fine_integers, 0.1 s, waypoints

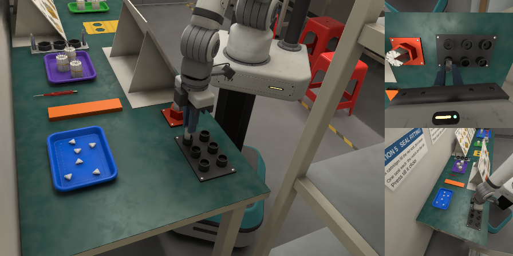R 471 -110 68, 0 -1 -100, 75 66 0, 15. Camera 1114 -19 579, -77 -10 -62, -20 97 10
47101,-11011,6812,12884,28604,-87,1473

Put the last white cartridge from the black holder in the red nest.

47090,-11014,6842,12711,28671,-68,1172
